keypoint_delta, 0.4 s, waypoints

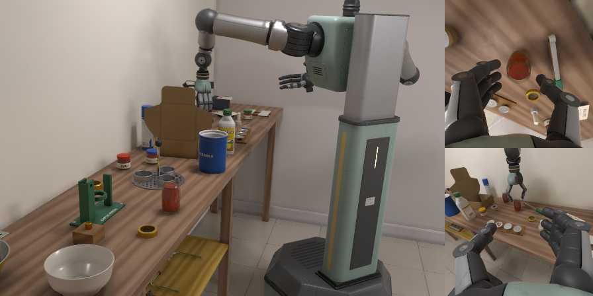R 317 364 2255, -97 20 -16, -17 0 99, 79, tips 0 -49 145, 23 47 147, 0 47 147, -23 47 147. L -76 485 2172, 0 100 0, -35 0 94, 61, tips 0 40 145, 23 -39 147, 0 -39 147, -23 -39 147. Base. Camera 590, 1 29 96, 100 -4 0

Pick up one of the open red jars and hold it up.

R500500500501500495499500504t500500500i500500500m500500500r500500500 L500517499499500504502500495t500500500i500500500m500500500r500500500 B500500500
